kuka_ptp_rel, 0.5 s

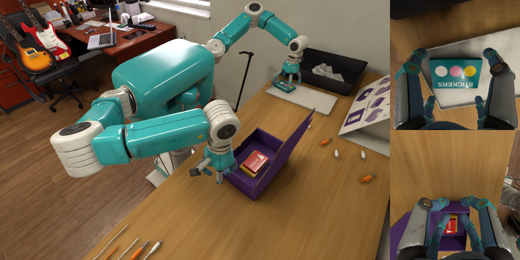R joints 110 62 -84 98 113 -90 -74, 472 -208 171, 0 0 -100, -68 74 0, 32, tips 0 -23 123, 23 0 123, 0 23 123, -22 0 123. L joints 67 110 -76 106 -75 72 44, 359 559 38, 1 0 -100, 82 57 1, 125, tips 0 69 123, 69 0 123, 0 -69 123, -69 0 123. Torso joints 312. Base. Camera 642 -446 672, -50 47 -73, 73 68 -6

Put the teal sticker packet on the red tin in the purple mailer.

R: PTP_REL {A1 0.01, A2 0.05, A3 0.01, A4 0.08, A5 0.01, A6 0.01, A7 0.03}
R: GRIP(32.1)
L: PTP_REL {A1 -0.69, A2 -1.39, A3 -0.09, A4 0.96, A5 -1.22, A6 -1.22, A7 2.20}
L: GRIP(112.8)
L: SET_thumb({thumb_x 0.0, thumb_y -6.6, thumb_z 1.8})
L: SET_index({index_x -9.9, index_y 0.0, index_z 1.2})
L: SET_middle({middle_x 0.0, middle_y 8.8, middle_z 1.2})
L: SET_ring({ring_x 9.0, ring_y 0.0, ring_z 1.3})
